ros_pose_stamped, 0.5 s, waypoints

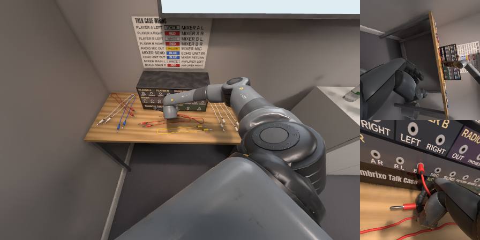R 632 -278 820, 27 15 -95, 54 -84 3, 0, tips 18 32 108, 24 48 108, 6 44 67, -13 40 59. L 85 146 786, 21 -96 19, -87 -9 49, 24, tips 16 -27 124, 25 -67 125, 6 -67 125, -14 -67 121. Base. Head -32 52. Camera 114 -40 1489, 52 -33 -79, -54 -84 0
right_pose: {position: {x: 0.6319, y: -0.2775, z: 0.8196}, orientation: {x: -0.947, y: -0.282, z: -0.152, w: 0.032}}
right_gripper: {position: 0.0000}
right_thumb: {thumb_x: 0.0175, thumb_y: 0.0320, thumb_z: 0.1078}
right_index: {index_x: 0.0240, index_y: 0.0475, index_z: 0.1081}
right_middle: {middle_x: 0.0056, middle_y: 0.0441, middle_z: 0.0673}
right_ring: {ring_x: -0.0132, ring_y: 0.0400, ring_z: 0.0592}
left_pose: {position: {x: 0.0852, y: 0.1458, z: 0.7862}, orientation: {x: 0.581, y: -0.257, z: 0.456, w: 0.623}}
left_gripper: {position: 0.0238}
left_thumb: {thumb_x: 0.0165, thumb_y: -0.0269, thumb_z: 0.1238}
left_index: {index_x: 0.0253, index_y: -0.0671, index_z: 0.1245}
left_middle: {middle_x: 0.0056, middle_y: -0.0673, middle_z: 0.1246}
left_ring: {ring_x: -0.0144, ring_y: -0.0670, ring_z: 0.1211}
base: {forward: 0.0000, left: 0.0000, turn_left: 0.000}
head: {pan: -0.566, tilt: 0.909}

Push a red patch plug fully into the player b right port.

right_pose: {position: {x: 0.6231, y: -0.2724, z: 0.9136}, orientation: {x: -0.969, y: -0.193, z: -0.154, w: 0.020}}
right_thumb: {thumb_x: 0.0184, thumb_y: 0.0448, thumb_z: 0.1016}
right_index: {index_x: 0.0230, index_y: 0.0364, index_z: 0.1000}
right_middle: {middle_x: 0.0056, middle_y: 0.0451, middle_z: 0.0635}
right_ring: {ring_x: -0.0132, ring_y: 0.0410, ring_z: 0.0580}
left_pose: {position: {x: 0.0847, y: 0.1459, z: 0.7862}, orientation: {x: 0.581, y: -0.258, z: 0.457, w: 0.623}}
left_gripper: {position: 0.0239}
left_index: {index_x: 0.0249, index_y: -0.0666, index_z: 0.1246}
left_middle: {middle_x: 0.0056, middle_y: -0.0670, middle_z: 0.1249}
left_ring: {ring_x: -0.0147, ring_y: -0.0670, ring_z: 0.1211}
